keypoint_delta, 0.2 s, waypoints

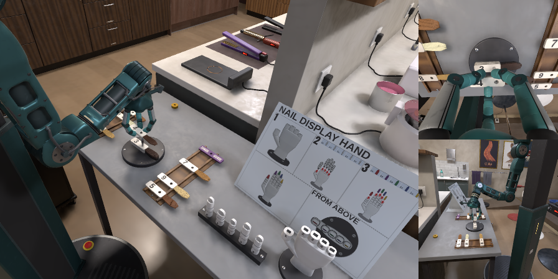R -188 605 731, 0 100 -1, 30 -1 -96, 22, tips 0 -15 153, 13 8 154, -24 14 154. Base. Camera 701, 5 66 75, 100 -8 0

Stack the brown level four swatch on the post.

R500545499504500489497501517t500504498i498499499m517489492 B500500499
